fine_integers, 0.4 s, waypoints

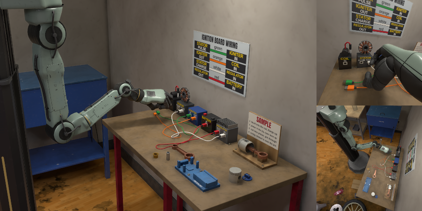R 586 249 67, 43 44 -79, 90 -25 35, 15, tips 22 32 129, 23 80 131, 8 53 90, -13 48 80. Base. Camera 217 -1505 734, 18 92 -35, 98 -19 0
58634,24905,6702,-22190,-18833,-9950,1460,2205,3250,12875,2340,7986,13086,826,5253,8986,-1340,4825,7963,0,0,0

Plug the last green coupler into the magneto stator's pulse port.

57011,27607,4855,-18407,-22514,-5503,1460,2212,3229,12876,2341,7992,13082,827,5254,8997,-1339,4801,7925,3,0,0
